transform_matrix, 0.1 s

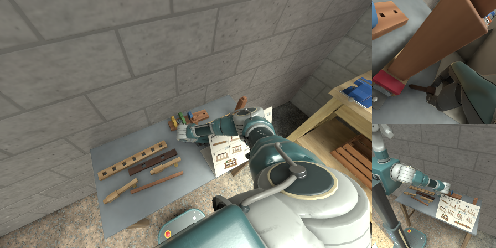R 440 -297 47, -12 0 -99, 0 -100 0, 3, tips 15 34 125, 16 59 125, 7 44 63, -10 42 56, -22 41 51. Base. Head -27 56. Camera 117 -37 866, 50 -25 -83, -45 -89 0
matrix: 0.993 -0.002 -0.117 0.440 -0.002 -1.000 0.003 -0.297 -0.117 -0.002 -0.993 0.047; gripper: 0.003; thumb: 0.015 0.034 0.125; index: 0.016 0.059 0.125; middle: 0.007 0.044 0.063; ring: -0.010 0.042 0.056; little: -0.022 0.041 0.051
base: 0.000 0.000 0.000
head: -0.470 0.977

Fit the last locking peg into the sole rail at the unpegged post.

matrix: 0.989 -0.002 -0.149 0.433 -0.003 -1.000 0.000 -0.297 -0.149 0.000 -0.989 0.030; gripper: 0.000; thumb: 0.017 0.052 0.118; index: 0.019 0.041 0.119; ring: -0.010 0.042 0.057; little: -0.021 0.041 0.052
